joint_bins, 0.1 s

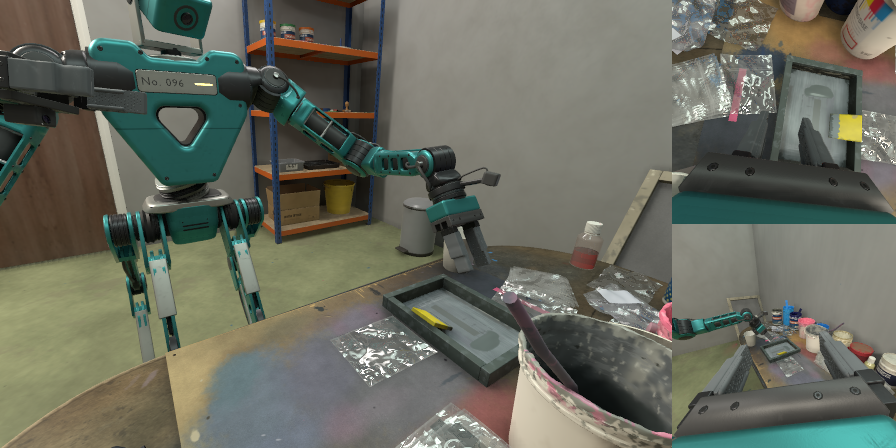R joints 14 32 4 135 -96 60 -29, 410 -120 359, 51 86 -7, 85 -49 18, 94. L joints 34 45 -25 80 -135 64 10, 600 395 83, 58 -1 -82, -2 -100 1, 44. Torso joints 32. Camera 905 -112 344, -79 51 -34, 54 84 2

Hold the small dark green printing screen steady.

128 128 128 128 128 128 128 255 128 128 128 127 128 128 128 119 128
